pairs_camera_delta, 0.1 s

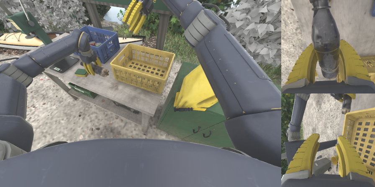R -56 -337 484, -56 80 22, 28 -6 96, 53. L -349 -178 724, -6 53 85, 40 -76 50, 57. Camera 1473, 0 -56 -83

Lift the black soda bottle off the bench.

R: position x=+0 y=+0 z=+0 grip=-1 | L: position x=+18 y=-20 z=-48 rotation rx=+1.5 ry=+2.3 rz=+4.3 grip=-5
